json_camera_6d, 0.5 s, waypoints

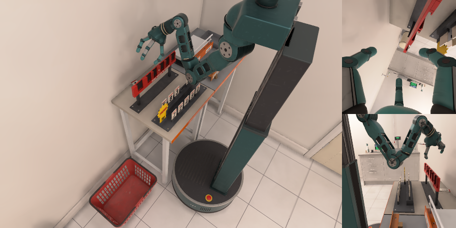R -127 -293 1186, -53 78 33, 65 62 -43, 106, tips 0 -64 152, 51 30 152, -52 30 153. Base. Camera 1086, 3 -59 -81
{"arm": {"position": [-0.127, -0.293, 1.186], "rotation": [0.540, 0.019, 0.841, 0.650, 0.625, -0.432], "gripper": 0.106, "thumb": [0.000, -0.064, 0.152], "index": [0.051, 0.030, 0.152], "middle": [-0.052, 0.030, 0.153]}, "base": [0.000, 0.000, 0.000]}

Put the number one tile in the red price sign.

{"arm": {"position": [-0.145, -0.299, 1.207], "rotation": [0.718, 0.060, 0.693, 0.425, 0.752, -0.504], "gripper": 0.069, "thumb": [0.000, -0.049, 0.152], "index": [0.033, 0.019, 0.144], "middle": [-0.033, 0.019, 0.144]}, "base": [0.000, 0.000, 0.001]}
